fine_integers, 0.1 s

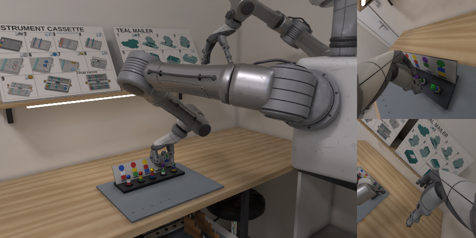R 545 -140 452, 0 0 -100, 100 0 0, 104, tips 9 -10 133, 25 112 135, 7 113 135, -11 113 131. L 629 94 58, 1 1 -100, -72 -70 -2, 2, tips 18 -38 122, 19 -65 123, 7 -48 69, -11 -45 63. Base. Camera -158 824 497, 67 -70 -23, -73 -69 -2
54473,-13993,45156,-22197,-22207,29,10370,876,-1000,13306,2490,11226,13491,653,11269,13534,-1139,11309,13134,62941,9364,5766,-28772,12186,-97,243,1761,-3783,12183,1869,-6457,12344,721,-4836,6944,-1058,-4505,6255,0,0,0

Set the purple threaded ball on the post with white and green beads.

54473,-14025,45151,-22206,-22216,44,10370,877,-993,13308,2491,11221,13493,655,11266,13535,-1140,11305,13136,62940,9380,5389,-28772,12189,-105,43,1756,-4220,12064,1917,-6039,12181,719,-4788,7019,-1058,-4605,6155,-21,3,-1
